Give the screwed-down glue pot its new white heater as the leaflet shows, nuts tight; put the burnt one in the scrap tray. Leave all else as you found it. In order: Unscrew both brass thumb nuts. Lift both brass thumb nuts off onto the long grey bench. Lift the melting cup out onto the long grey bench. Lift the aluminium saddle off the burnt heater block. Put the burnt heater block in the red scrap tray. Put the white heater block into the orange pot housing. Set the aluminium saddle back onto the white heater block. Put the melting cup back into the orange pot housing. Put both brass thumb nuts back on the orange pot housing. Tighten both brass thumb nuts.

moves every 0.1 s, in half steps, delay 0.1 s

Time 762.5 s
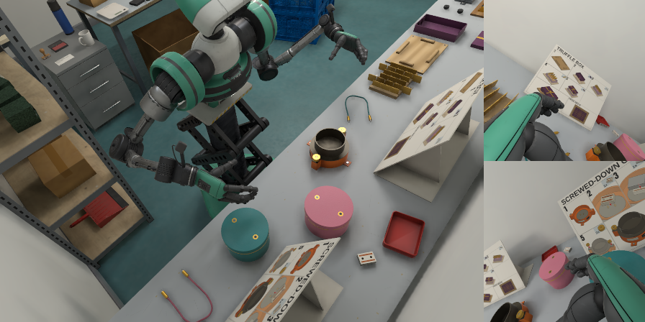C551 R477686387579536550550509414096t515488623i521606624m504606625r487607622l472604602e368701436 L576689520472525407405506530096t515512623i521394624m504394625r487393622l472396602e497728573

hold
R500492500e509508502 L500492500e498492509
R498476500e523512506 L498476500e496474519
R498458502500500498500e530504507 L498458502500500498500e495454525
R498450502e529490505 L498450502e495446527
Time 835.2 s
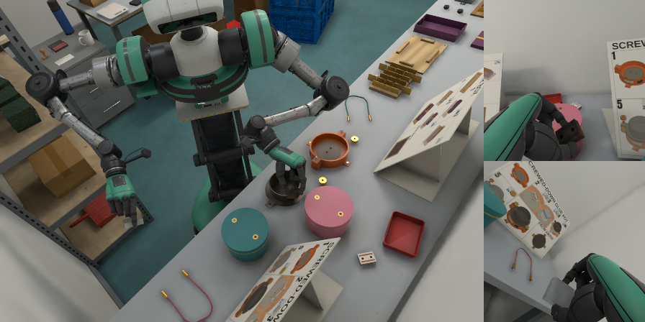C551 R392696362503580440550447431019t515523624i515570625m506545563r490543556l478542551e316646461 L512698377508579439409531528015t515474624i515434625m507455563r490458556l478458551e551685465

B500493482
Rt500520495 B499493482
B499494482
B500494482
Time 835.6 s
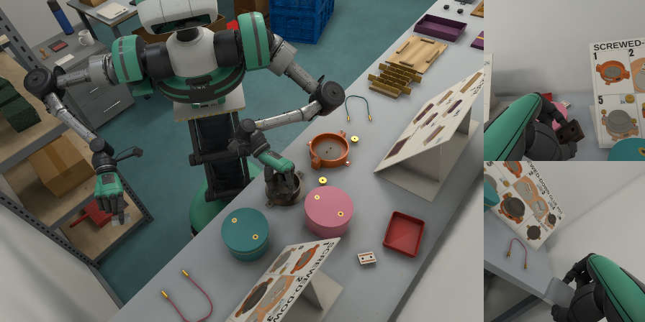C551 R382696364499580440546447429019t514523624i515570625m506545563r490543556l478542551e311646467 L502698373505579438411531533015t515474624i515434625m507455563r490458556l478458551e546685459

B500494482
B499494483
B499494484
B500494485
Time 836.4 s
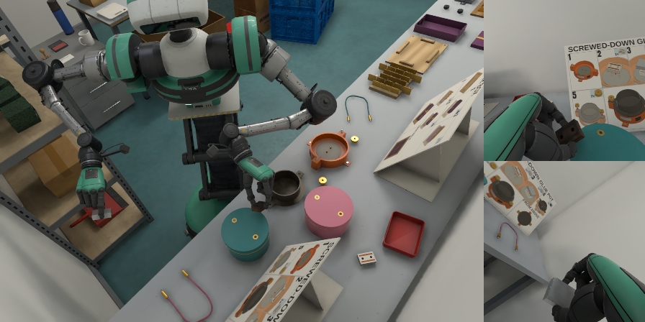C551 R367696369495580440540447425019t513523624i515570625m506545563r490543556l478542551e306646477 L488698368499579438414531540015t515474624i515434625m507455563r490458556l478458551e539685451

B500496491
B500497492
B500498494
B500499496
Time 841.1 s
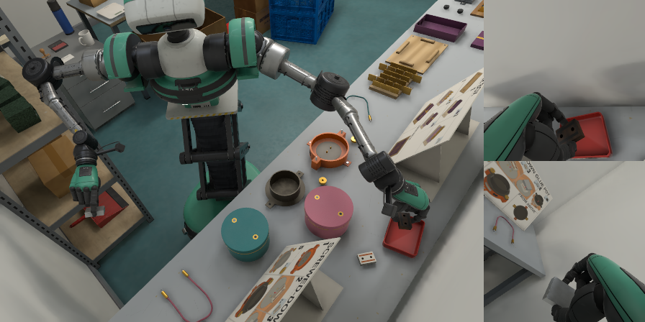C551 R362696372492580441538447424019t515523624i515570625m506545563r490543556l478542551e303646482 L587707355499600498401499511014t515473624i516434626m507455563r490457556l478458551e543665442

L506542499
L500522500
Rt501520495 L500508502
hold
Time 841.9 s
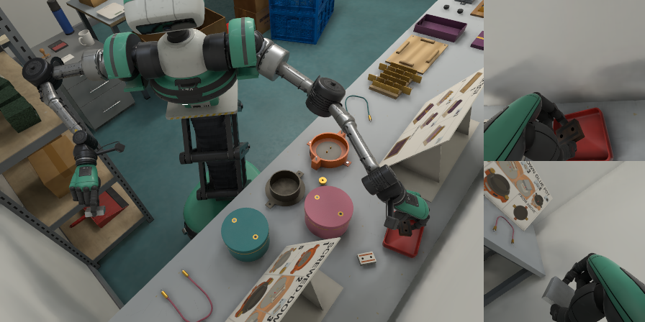C551 R361696372493580441538447424019t516523624i515570625m506545563r490543556l478542551e303646482 L589717356500600500401500511014t515473624i516434626m507455563r490457556l478458551e542667441

L509554504
L505542503
L502526502t503485496i501516495
L500510500
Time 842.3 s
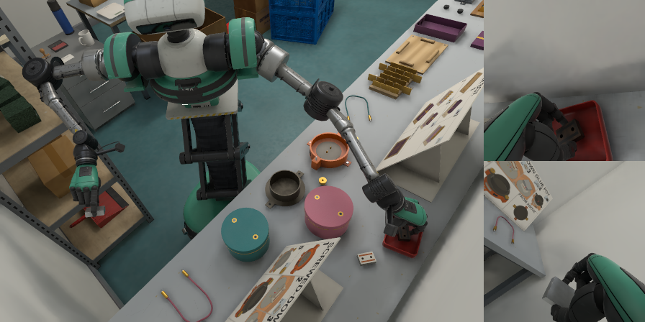C551 R362696372492580441538447424019t515523624i515570625m506545563r490543556l478542551e303646482 L591726356500600500401500511014t516473624i516434626m507455563r490457556l478458551e540670441

L498504500
hold
hold
L500504500t500492498i501508498
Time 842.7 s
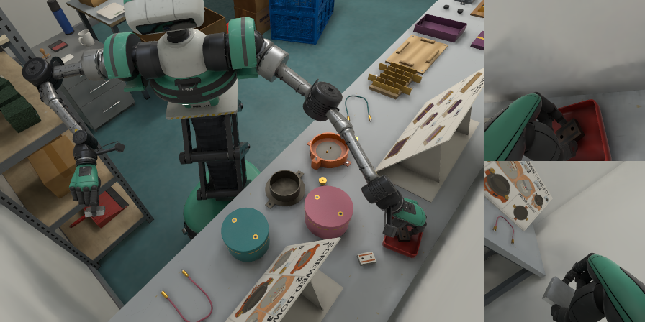C551 R361696372493580441538447424019t515523624i515570625m506545563r490543556l478542551e303646482 L591726356500600500401500511016t517474624i515433626m507455563r490457556l478458551e540670441

Lt499500500i500500501
Lt500501500i500499500
L500502500t500501500i500499500
Lt500502500i500498500
L500500500t500503500i500497500
L500486500t499509500i500489500m500501504r500500503l501502502
L500470500t499510500i500486499m500502507r500501504l500501503
L500460500t499507500i500491499m500502507r500503505l501502506
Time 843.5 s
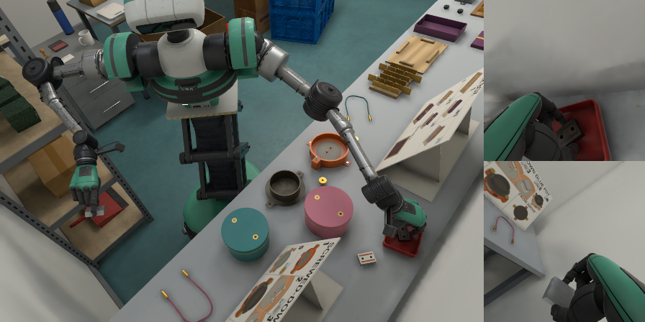C551 R362696372493580441538447424019t515523624i515570625m506545563r490543556l478542551e303646482 L591724356500600500401500511025t516481624i515426626m507456565r490457558l478459552e540670441

L500460500i500498500m499500506r500502505l500501504e509482504
L498464500498502498500m499500505r500500504
L493464497495506497500r500499503l500500502
Rt500520495 L485448495495512495500m500500502r500500502
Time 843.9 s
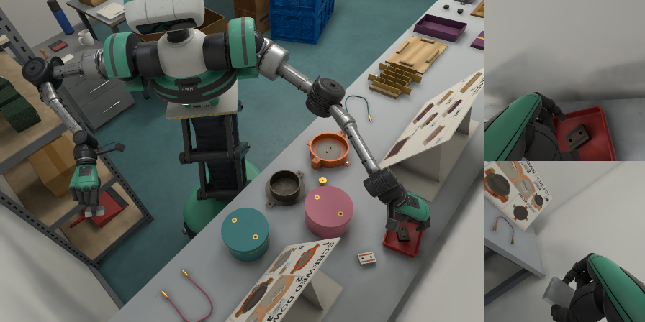C551 R362695372492580441538447424019t515523624i515570625m506545563r490543556l478542551e303646482 L591717356501600499401501512032t515486624i515420625m506457572r490460563l478460557e542667442

L478430492493518493500r500500502
L471428485493530493500r500501501l501500501
L464442480495542495500
L456464474500556498500r500500501
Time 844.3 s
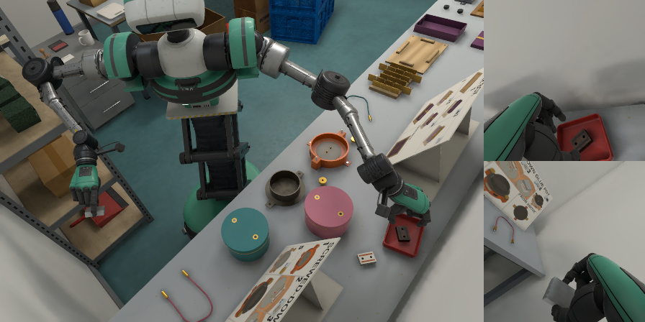C551 R362696372493580441538447424019t514523624i515570625m506545563r490543556l478542551e303646482 L585703353505600494405507529032t515486624i515421625m506457574r490460566l479460559e548664449

L450484471504566499500l500501501
L447496467506572501500
L447498465506574501500e503492504
L447498465504574501500
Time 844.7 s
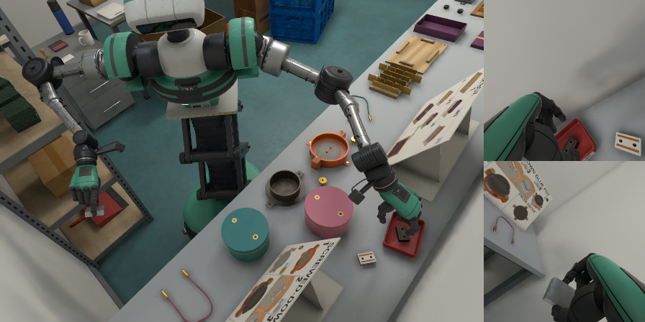C551 R362696372493580441538447424019t514523624i515570625m506545563r490543556l478542551e303646482 L575700347503600495429505570032t515486624i515421625m506457574r490459566l479461560e549663451

L447500467504572501500
L452514471504566501500
L461528475504554501500
L474554482502536502500
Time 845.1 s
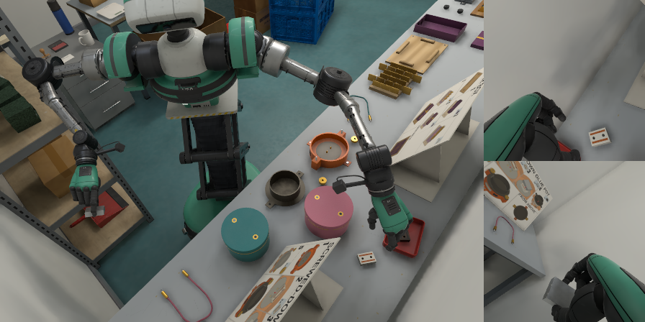C551 R362696372492580441538447424019t514523624i515570625m506545563r490543556l478542551e303646482 L565701341501600498466502594032t515486624i515421625m506457574r490459566l479461560e548663448

L486572490502520502500
L495576497
L500566500500502500500
L500546500
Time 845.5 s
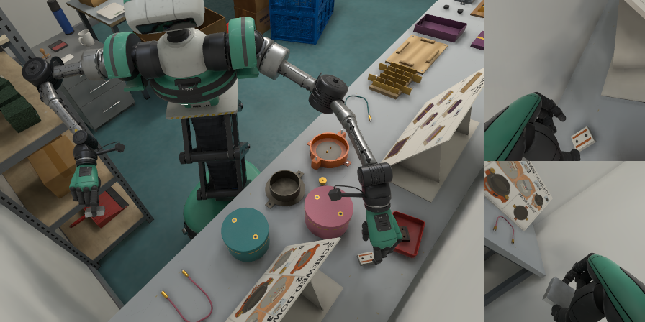C551 R362696372492580441538447424019t514523624i515570625m506545563r490543556l478542551e303646482 L561716339500600500484500599032t515486624i515421625m506457574r490459566l479461560e544669445

L500526500
hold
hold
L500500500
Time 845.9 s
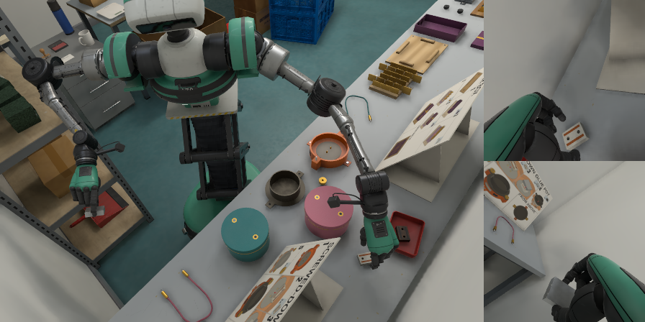C551 R362696372492580441538447424019t514523624i515570625m506545563r490543556l478542551e303646482 L561721339500600500484500599032t515486624i515421625m506457574r490459566l479461560e543670445

hold
L500502500t500497500i501503500
L500514500t500495500i501505500
Rt503520495 L500526500i500505500
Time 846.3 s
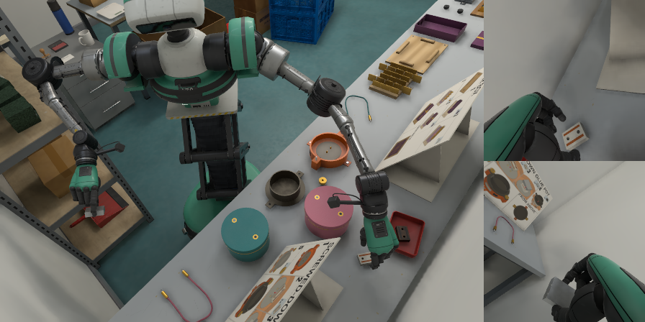C551 R362696372492580441538447424019t514523624i515570625m506545563r490543556l478542551e303646482 L561722338500600500484500599030t515485624i515422625m506457574r490459566l479461560e543671445

L500528500t500496500i500505500
L500522500t500496500i500505500
L500512500i500505500
Lt500496500i500505500
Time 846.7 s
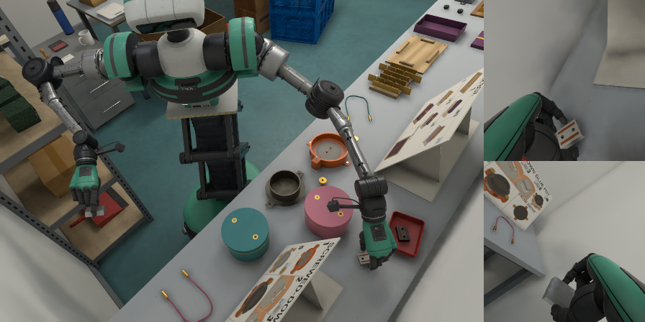C551 R362696372492580441538447424019t515523624i515570625m506545563r490543556l478542551e303646482 L561727338500600500484500599022t515479624i515428626m506457574r490459566l479461560e542672444

Lt500496500i500505500
Lt500496500i500505500
Lt500496500i500506500
L500494500t500499500i500502500
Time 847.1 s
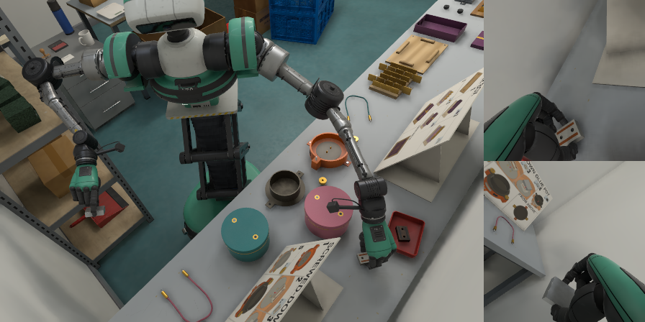C551 R362696372492580441538447424019t515523624i515570625m506545563r490543556l478542551e303646482 L561727338500600500484500599016t516476624i516433626m506457574r490459566l479461560e542672444

L500474500t500494499i501507498m500500499r500500499l500499499
L500454502t501487497i502513496m500500497r500500497l501500497
L496452503498500500500t501484496i502516495
L493458505496498499500m500500497r500500497l501500497
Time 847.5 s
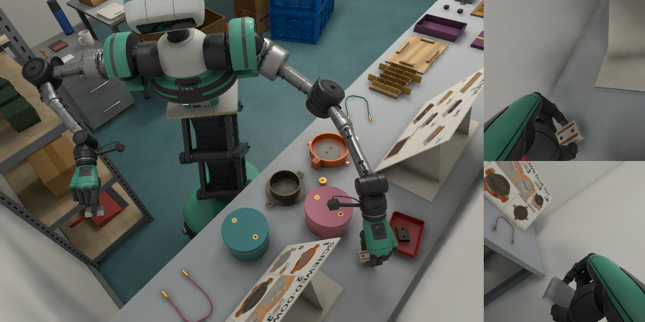C551 R362696372492580441538447424019t515523624i515570625m506545563r490543556l478542551e303646482 L561721338500600500484500599015t515475624i516435625m506457572r490459564l479461558e543670446

Rt501520494 L485444507493496497500t501483496i502516495m500500497r500500497l501500497e525478524
L480422512491494496500m500500497e531474533
L467414517487494496500m500500497r499500497l500500498e530476539
L455420523485494497500e528478541
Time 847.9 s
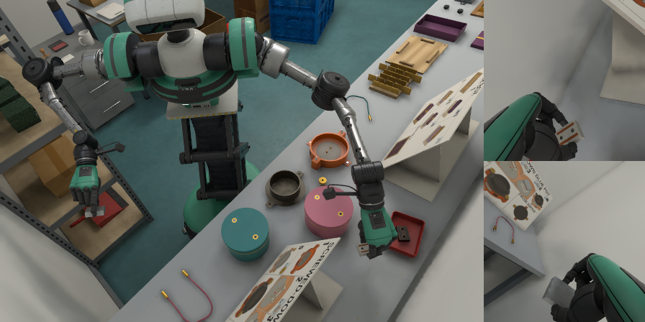C551 R362696372493580441538447424019t515523624i515570625m506545563r490543556l478542551e303646482 L558708340503600494481506598014t515475624i516435625m506456568r491460561l480461555e549666452

L437440530483498497500m500500497r500500497l500499498e528478550
L420464538479502498500e529478556
L406480542478506500500m500500497r500499498l500499498
L401490545478508500500
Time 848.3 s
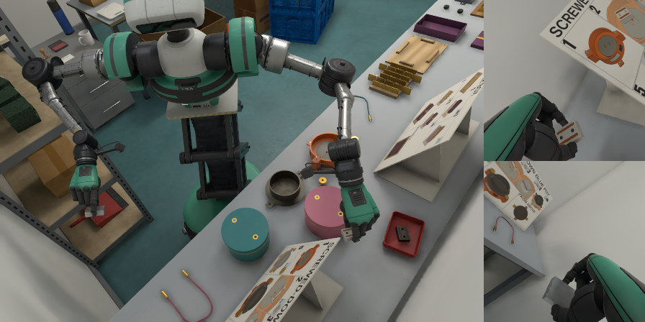C551 R362696372493580441538447424019t515523624i515570625m506545563r490543556l478542551e303646482 L546697345506598482480519596014t515475624i516435625m506456566r490460558l479460553e554662460

L397490546476508501500
L397492546476508501500m500499499r500499499l500499499
L397492546476508501500
L398492544478508500500
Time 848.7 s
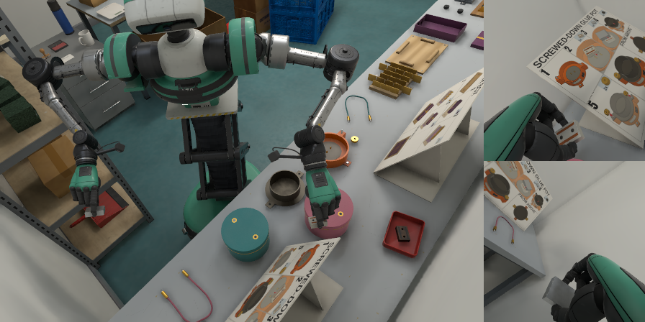C551 R362696372493580441538447424019t515523624i515570625m506545563r490543556l478542551e303646482 L522695355505592462486538591014t515475624i516435625m506456563r490459557l478459551e558657471

L398492544478508500500r499499499l500499500
L400492543475506499500
L406494542477506498500
L416494538480506500500
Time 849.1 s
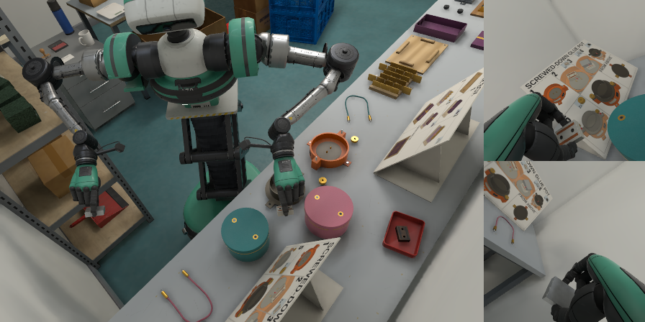C551 R362696372492580441538447424019t515523624i515570625m506545563r490543556l478542551e303647482 L501693364503584446491554584014t515475624i516435625m506455563r490458556l478458551e557662471

L438494526484506501500
L460496516490504500500e492518491
L481498508
hold
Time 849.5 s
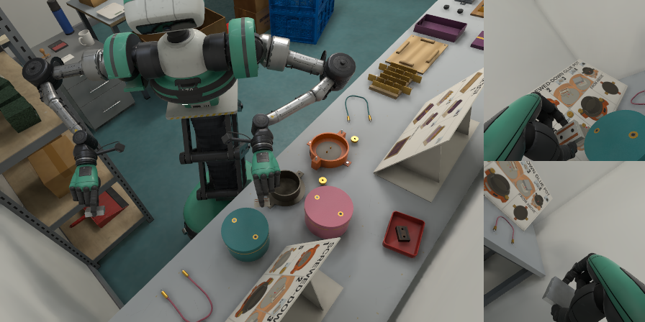C551 R362696372493580441538447424019t515523624i515570625m506545563r490543556l478542551e303646482 L490692368501579439493561579014t515475624i516435625m506455563r490458556l478458551e556666470

hold
hold
hold
B500502506
B500506516
